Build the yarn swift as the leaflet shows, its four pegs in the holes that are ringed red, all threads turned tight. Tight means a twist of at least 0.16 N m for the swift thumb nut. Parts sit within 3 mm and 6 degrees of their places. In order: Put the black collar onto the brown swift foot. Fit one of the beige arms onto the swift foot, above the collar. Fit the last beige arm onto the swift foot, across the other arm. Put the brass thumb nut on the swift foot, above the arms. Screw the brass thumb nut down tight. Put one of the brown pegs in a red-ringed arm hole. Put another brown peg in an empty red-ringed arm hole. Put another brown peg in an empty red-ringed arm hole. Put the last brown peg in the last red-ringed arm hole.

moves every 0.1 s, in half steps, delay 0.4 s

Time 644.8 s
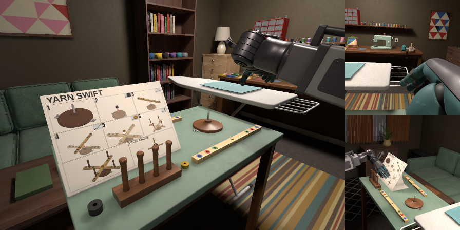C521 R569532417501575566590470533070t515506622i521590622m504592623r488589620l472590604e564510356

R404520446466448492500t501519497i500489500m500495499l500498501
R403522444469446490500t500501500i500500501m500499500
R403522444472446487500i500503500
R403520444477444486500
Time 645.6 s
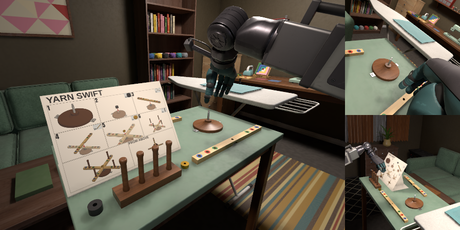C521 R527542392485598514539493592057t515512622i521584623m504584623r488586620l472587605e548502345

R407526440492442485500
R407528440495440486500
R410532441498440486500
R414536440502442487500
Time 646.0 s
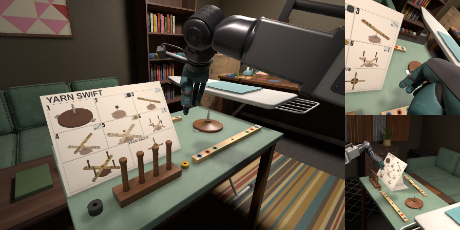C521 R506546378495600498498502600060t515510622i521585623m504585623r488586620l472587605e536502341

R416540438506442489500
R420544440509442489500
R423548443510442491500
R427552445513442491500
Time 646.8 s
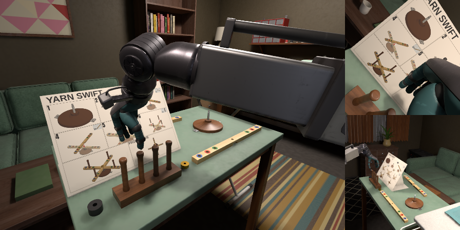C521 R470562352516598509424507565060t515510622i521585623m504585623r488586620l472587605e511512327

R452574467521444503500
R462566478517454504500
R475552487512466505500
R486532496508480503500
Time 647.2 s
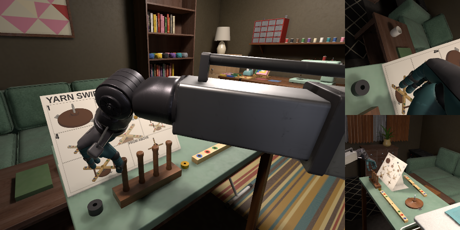C521 R458573344514596526406504533060t515510622i521585623m504585623r488586620l472587605e503524319

R496514501
hold
hold
hold
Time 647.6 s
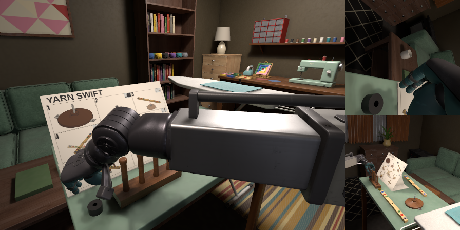C521 R449588338500591541400501498060t515510622i521585623m504585623r488586620l472587605e501537316

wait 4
R504512502t500503500i500502500m500498500r500498500l500498501
R507526499t500506500i500498500m500495500r500495500l500496501
R509538495i500495500m500495500l500496501
R509544495499498501500i500493500m500495500r500495500l500496501
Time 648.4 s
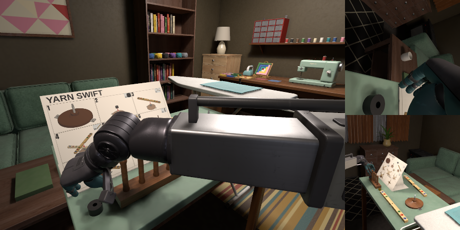C521 R449588338499591542400500497060t515510622i521585623m504585623r488586620l472587605e502539316

R504540499i500499500
R503532503500500500500i500500499m500499500
R501518501i500499500
hold
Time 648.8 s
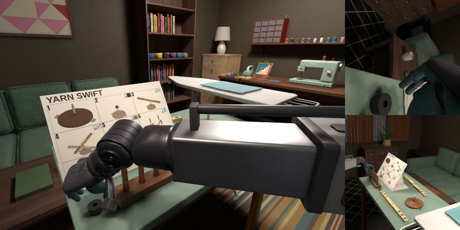C521 R449592338499591542400500497054t515514622i521584623m504582623r488582620l472584606e503543316

Rt500502499m500499500
Rt500507499i500497500m500497500
Rt500502500i500500499m500498500r500498500l500498500
Rt500503500i500497500m500496500r500495500l500495501
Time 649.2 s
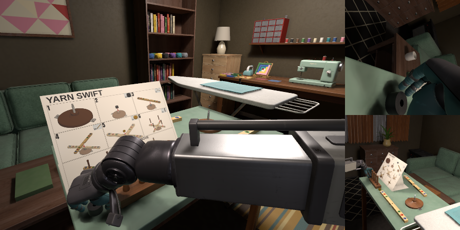C521 R450600337498591542400500496048t515516622i521580623m504579623r488579620l472581607e503549315

Rt500503500i500495500m500495500r500495500l500492501
Rm500495500r500495500l500492501
Rt499503500i500494500m500495500r500495500
Rt499503500i500494500m500496500r500495500
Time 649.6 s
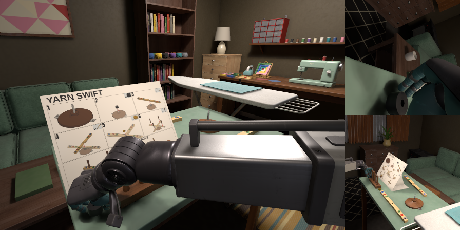C521 R450600337498591542400500496042t515520622i521578623m504576623r488578620l472580607e503549315

Rt500503500
Rt500501500i500498500m500499500r500497500l500498500
Rt501506498i500497499m500499499r500495500l500495500
hold
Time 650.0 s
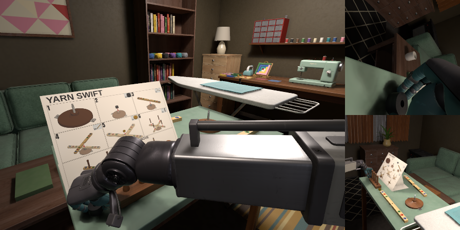C521 R450600337498591542400500496033t515523622i521572623m504570623r488571620l472571608e503549315

R500496503t501508498i500495499m500497499r500495500l500496500
R500480503
R500458506i500494500
R491428524500502500500
R484410546500504500500
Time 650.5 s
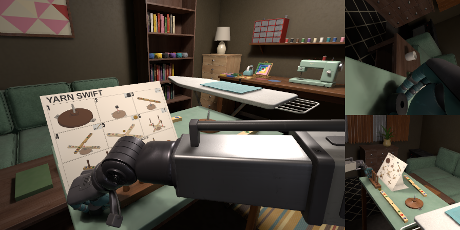C521 R450600337498591542400500496030t515525621i521570623m504569623r488565620l472567608e503549315

R484408573500504500500i499495499
R494418593500506500500
R513432606500506500500
R534446611
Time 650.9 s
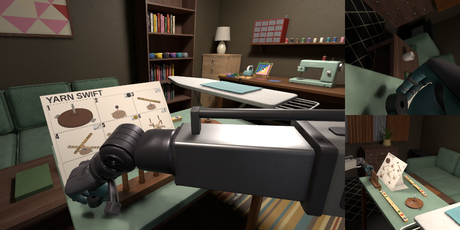C521 R450592339499591542400500497029t515525621i522569623m504569623r488562620l472565608e503542317

R560460607501502501500
R578470600
R591480593
R597484588501500499500
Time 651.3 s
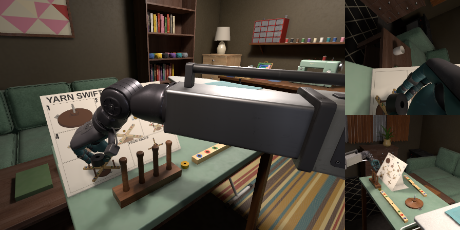C521 R449574357501591542400500501029t515524622i521569623m504568623r488562620l472565608e500527331

R601490584
R603494583
R601496581501498499500
R600496583
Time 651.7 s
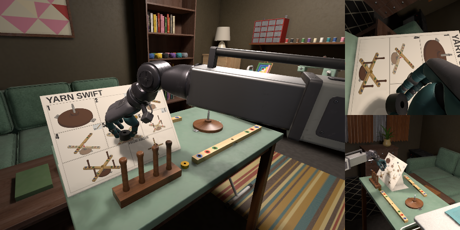C521 R461568376500591542400499502029t515524622i521569623m504568623r488562620l472565608e514521349

R598498587500498500500
R598500590500498500500
R595502592
R589504595
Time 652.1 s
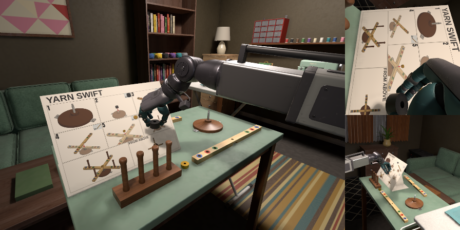C521 R486566396500591542400500501029t515524622i521569623m504568623r488562620l472565608e534520362

R583506600500498500500
R579506604
R577508608
R573510609500500497500
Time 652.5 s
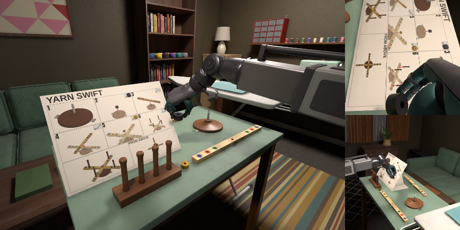C521 R507565414499591543400499499029t515524622i521569623m504568623r488562620l472565608e552520378

R571512611
R568514610500498500500
R569516608
R563518599
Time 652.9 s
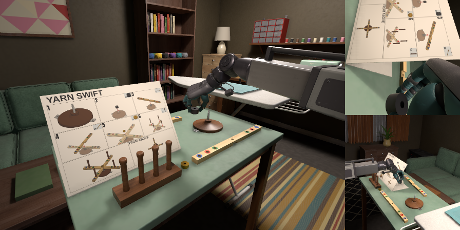C521 R524567436498591542400499498029t515524622i521569623m504568623r488562620l472565608e566521397

R549516577501500499500
R534512550
R517504525
R505500509
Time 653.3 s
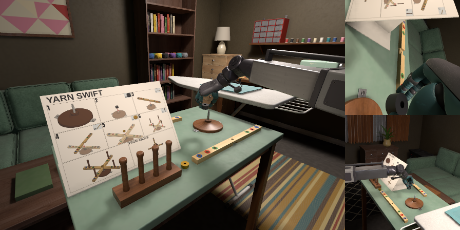C521 R539570459498591542400499497029t515524622i521569623m504568623r488562620l472565608e578524419

hold
Rt500508499m500498500
R500500500
hold
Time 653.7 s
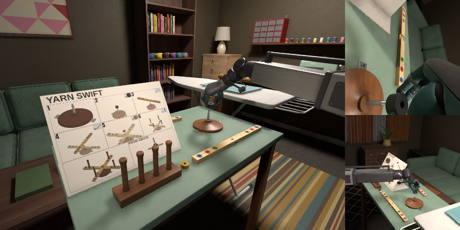C521 R547573471498591542400500496029t515524622i521569623m504568623r488562620l472565608e584526430

R500500500
R499500499t500505498
Rt500504499i500496500m500498500
R500500500t499503499
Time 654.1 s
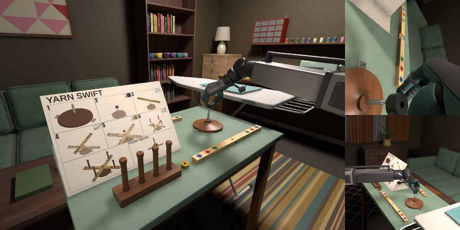C521 R547573471498591542400500497029t515525622i521569623m504569623r488562620l472565608e584526430

Ri500497499
Rm500499499
R499502501499500501500t500503499i500498499
R497504503496500501500t501503500
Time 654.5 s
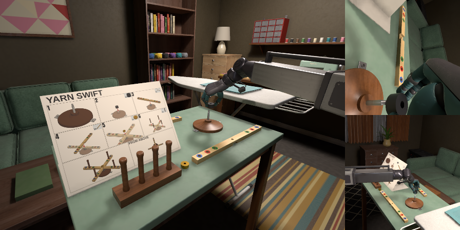C521 R547573471498591542400500497030t515524622i521569623m504569623r488562620l472565608e584526430

R494508502494500502500t501507499i500496500m500498500
R494510502494500502500t502509498
R497512503t501509498i499495499m500497499l500499500
R499516501499500501500t501508498i499494499m500496499r500499500l500498500
